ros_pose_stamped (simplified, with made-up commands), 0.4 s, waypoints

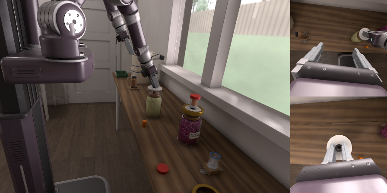R 487 76 942, 46 5 -89, 11 -99 0, 23. L 386 275 1101, 46 -8 -89, -17 -98 0, 94. Base. Camera 122 -784 1219, 31 88 -35, 95 -31 7
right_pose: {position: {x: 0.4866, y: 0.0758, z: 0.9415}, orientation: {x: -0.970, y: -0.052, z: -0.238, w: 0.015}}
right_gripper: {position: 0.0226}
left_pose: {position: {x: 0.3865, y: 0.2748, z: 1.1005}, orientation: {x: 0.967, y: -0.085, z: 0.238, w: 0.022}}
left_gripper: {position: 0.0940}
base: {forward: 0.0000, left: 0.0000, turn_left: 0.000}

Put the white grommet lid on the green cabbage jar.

right_pose: {position: {x: 0.4864, y: 0.0753, z: 0.9336}, orientation: {x: -0.970, y: -0.053, z: -0.238, w: 0.015}}
right_gripper: {position: 0.0000}
left_pose: {position: {x: 0.3862, y: 0.2744, z: 1.1008}, orientation: {x: 0.967, y: -0.085, z: 0.238, w: 0.022}}
base: {forward: -0.0002, left: 0.0001, turn_left: 0.000}
